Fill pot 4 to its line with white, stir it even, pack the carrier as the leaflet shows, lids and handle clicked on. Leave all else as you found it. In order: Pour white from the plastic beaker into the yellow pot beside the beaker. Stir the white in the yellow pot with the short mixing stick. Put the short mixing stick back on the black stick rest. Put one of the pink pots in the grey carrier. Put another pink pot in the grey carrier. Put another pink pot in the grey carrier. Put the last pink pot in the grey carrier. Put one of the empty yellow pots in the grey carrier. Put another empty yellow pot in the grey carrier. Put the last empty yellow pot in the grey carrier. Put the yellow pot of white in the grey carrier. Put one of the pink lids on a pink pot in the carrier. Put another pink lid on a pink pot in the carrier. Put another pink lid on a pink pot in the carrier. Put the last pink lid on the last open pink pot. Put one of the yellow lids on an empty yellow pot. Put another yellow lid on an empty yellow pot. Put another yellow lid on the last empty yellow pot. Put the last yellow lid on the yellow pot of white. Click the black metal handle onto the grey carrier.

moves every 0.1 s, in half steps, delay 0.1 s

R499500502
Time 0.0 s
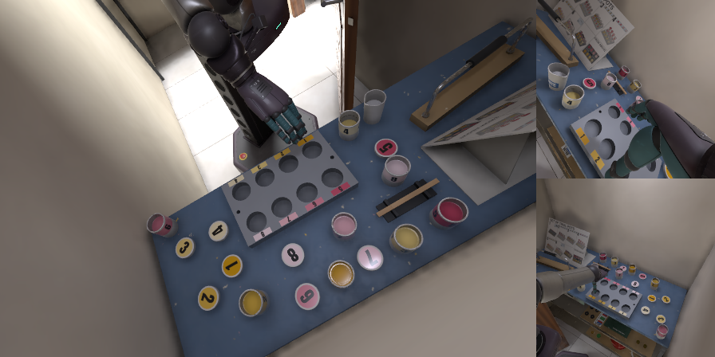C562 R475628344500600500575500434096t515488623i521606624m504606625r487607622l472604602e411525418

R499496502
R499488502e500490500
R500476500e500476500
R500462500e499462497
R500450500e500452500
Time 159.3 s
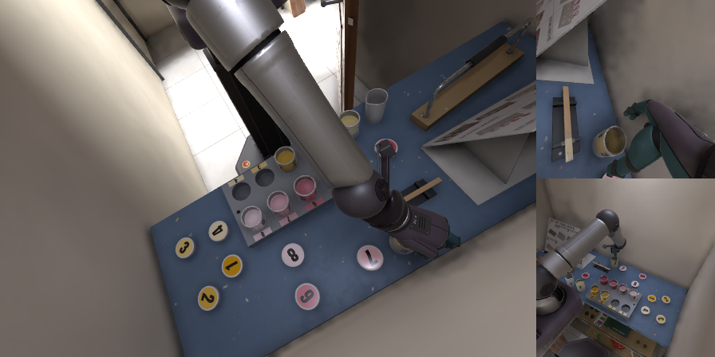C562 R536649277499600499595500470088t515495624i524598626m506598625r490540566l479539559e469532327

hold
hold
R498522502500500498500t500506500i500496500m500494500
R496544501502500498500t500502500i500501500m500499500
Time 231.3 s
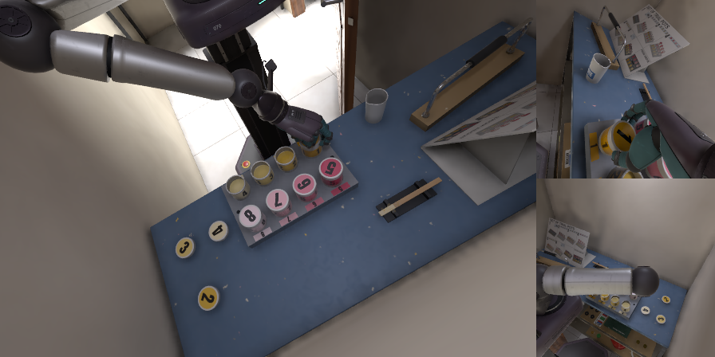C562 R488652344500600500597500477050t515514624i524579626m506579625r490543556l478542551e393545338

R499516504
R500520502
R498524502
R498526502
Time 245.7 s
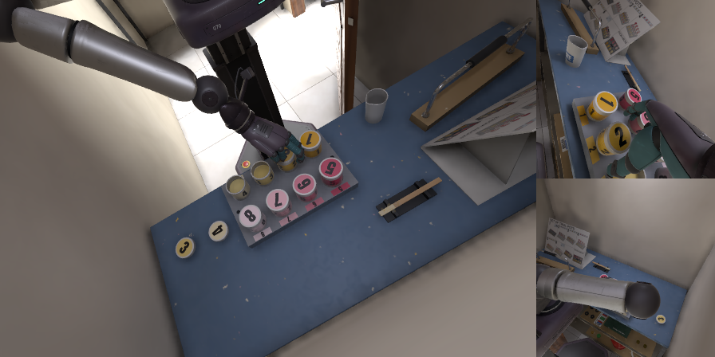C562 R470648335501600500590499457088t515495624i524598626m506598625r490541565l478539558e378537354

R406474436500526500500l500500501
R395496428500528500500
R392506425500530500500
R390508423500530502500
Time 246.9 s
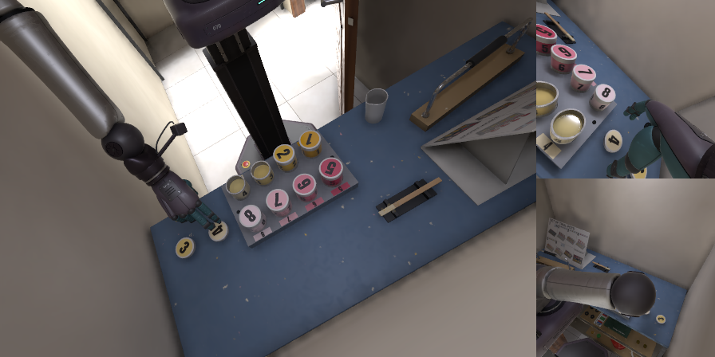C562 R417645298500600500559500419089t515495624i524598626m506598625r490541566l479539560e376521364

R397520428500528502500
R410538439498524502500
R430560451498520502500
R455576469
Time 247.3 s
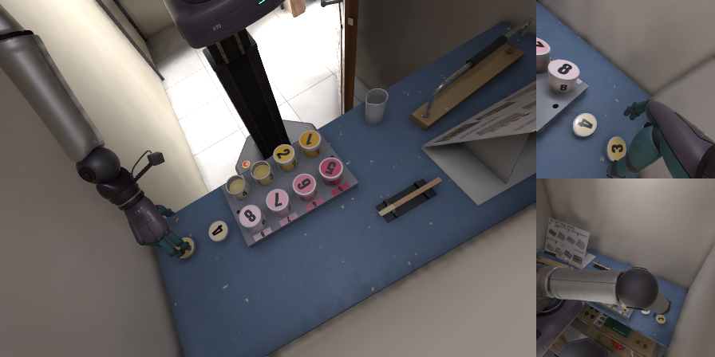C562 R400649285500600500545500411089t515495624i524598626m506598625r490541566l479539560e378525358

R476580485500508500500
R491564496
R498536500
hold
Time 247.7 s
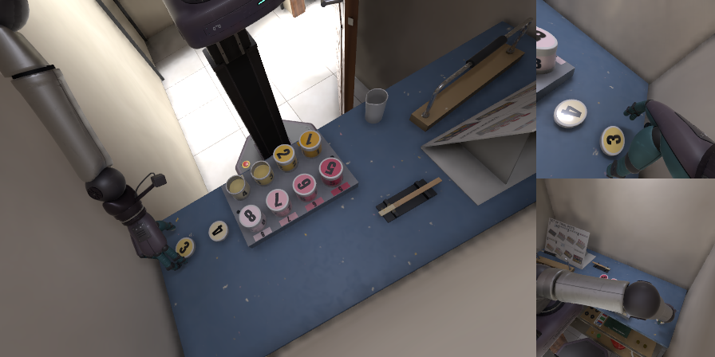C562 R393662281500600501539500408089t515495624i524598626m506598625r490541566l479539560e376538355

hold
hold
R502514502t500506500i499495500m500495500
R502530502t500511500i499490500
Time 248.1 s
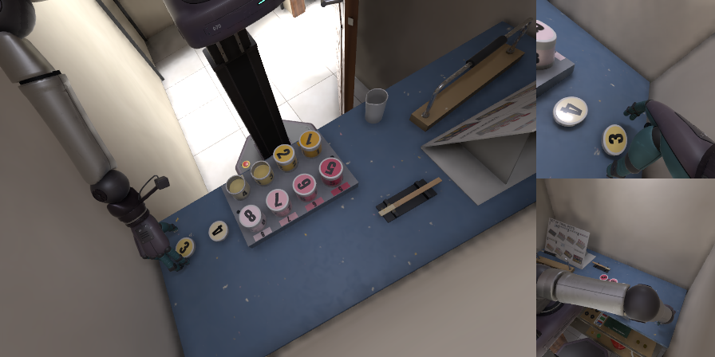C562 R393664281500600500539500408089t515495624i524598626m506598625r490541566l479539560e376540355

R502542502t500505500i500495500m500495500
R502542502498500502500t500504500i500496500m500495500
R502528502t500501500i500501500m500499500
R502514502t500509500i500496500m500497500l500500499
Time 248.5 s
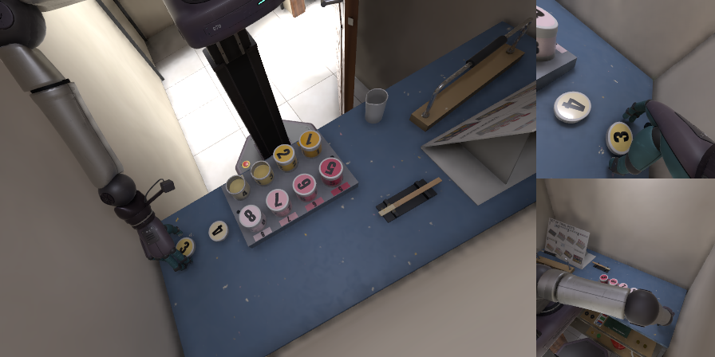C562 R393670281500600500539500408074t515503624i524591626m506592625r490541566l479539560e375546355

R502502502t500502500i500498500l501500500
Rt501510500i500495500m500493500r500500499l500500499
Rt500497500i500500499m500499500r500500501l500500501
Ri500501500
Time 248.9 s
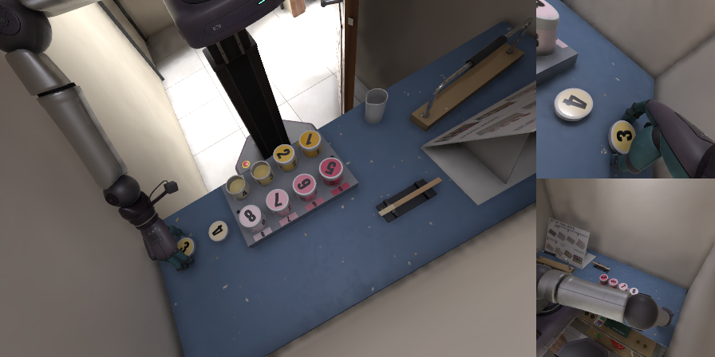C562 R393672281499600499539500408064t515509625i524587626m506588625r490541565l479539559e374548356

Rt500503500i500495500m500495500
R502498502502498498500t500504500m500495500
Ri500495500m500495500
Rt500504500i500495500m501495500l500500499
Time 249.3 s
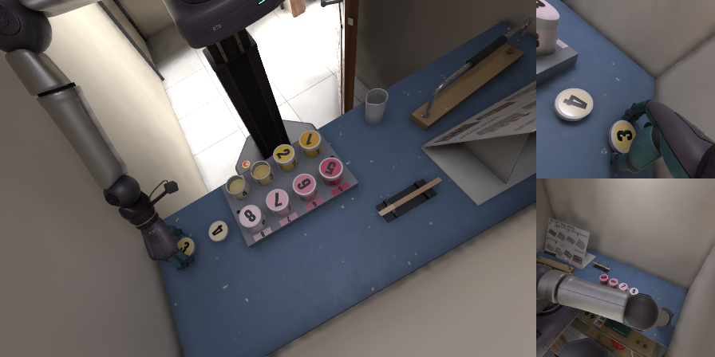C562 R394672281500600500539500408058t515511625i523583625m506583625r490541566l478539560e375548356

Ri500495500
Rt500499500i500499500m500495500
Rt500511499i500496500m500496499r500500499
Rt501524496i499490499m499491498r500500497l501500497
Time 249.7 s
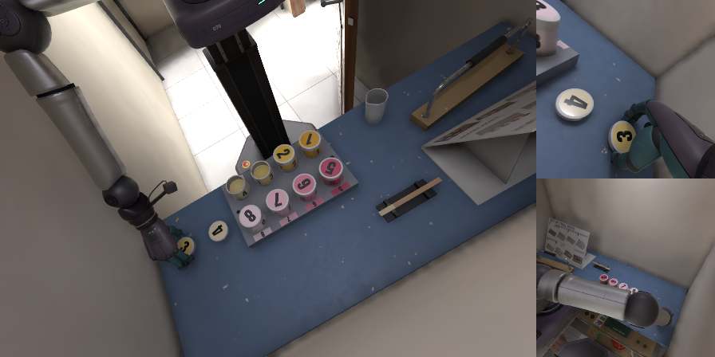C562 R394672281500600501540500408054t515511625i524580626m507580625r490541566l478539559e375547355

Rt502534492i499485497m500487496
Rt502531493m500486496r500500497
Rt503532492i498482496m500482495r500500497l501501498
Ri498482497l501501498
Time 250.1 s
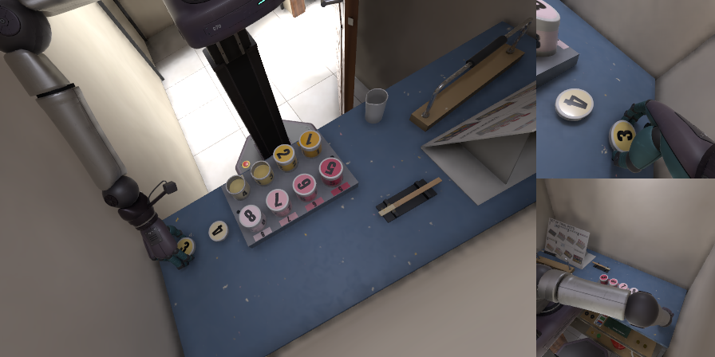C562 R394672281500600501540500408051t515514624i524579625m506580625r490540563l479539557e375547355

Rr500500497l500501498
hold
R502494502t502533492r500500497l500500498
R502474502
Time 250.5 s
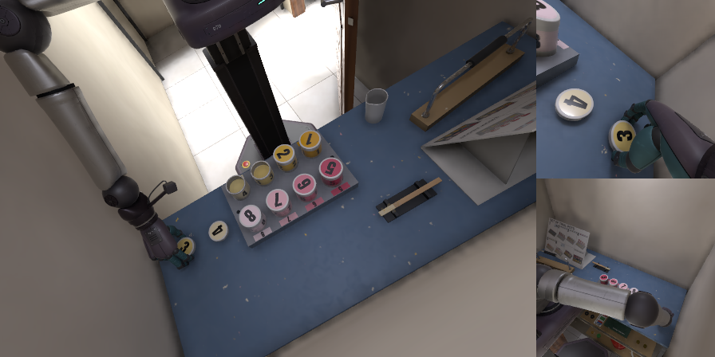C562 R394672281500600501540500408050t516514624i524579625m506579625r490540560l479540554e375547355

R505450505r500501497l500501498
R521426518500496500500e502430511
R543418534500490500500e503418517
R568428553500484500500r499501499l500501499
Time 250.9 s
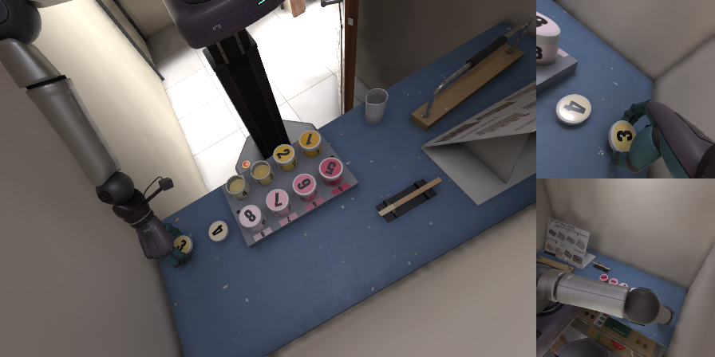C562 R395665282500600500540500409050t515514624i524579625m506579625r491541557l479541552e375541356

R585444566500478500500
R594458574500476498500
R596464574500476498500
R598466575500476498500
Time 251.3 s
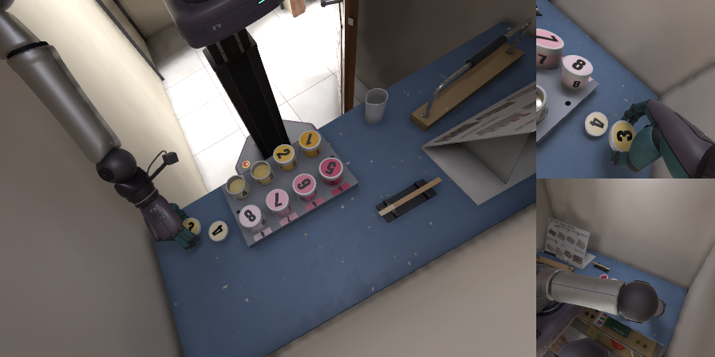C562 R407654292500600500550500414050t515514624i524579625m506579625r490542556l478542551e374530361

R600466575500476500500
R600466577500474500500
R600466575500474500500
R598466577500474500500
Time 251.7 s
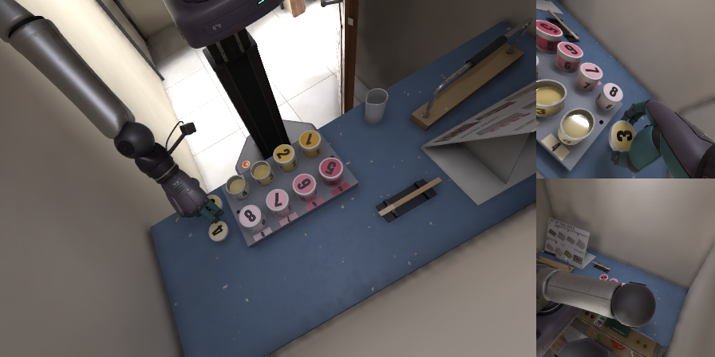C562 R424649304500600500562500422050t515514624i524579625m506579625r490542556l478542551e372526366

R598466577500476500500
R598466575500476500500
R595472572502476498500e505498493
R582494562502480498500e498524487
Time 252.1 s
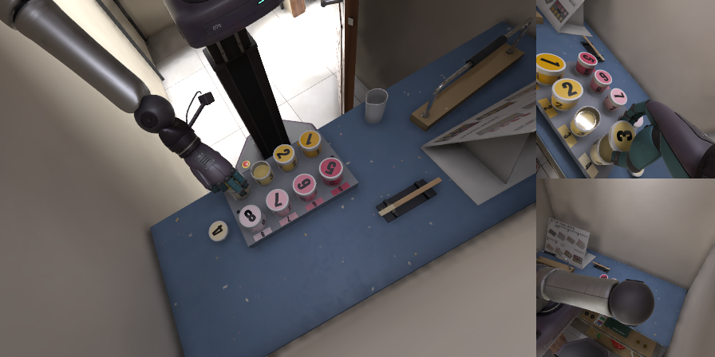C562 R441643317500600500573500432050t515514624i524579625m506579625r490542556l478542551e373524367

R564520550500484500500e493550482
R541538532500490500500e489562484
R521544518e490558486
R507532505e491540494
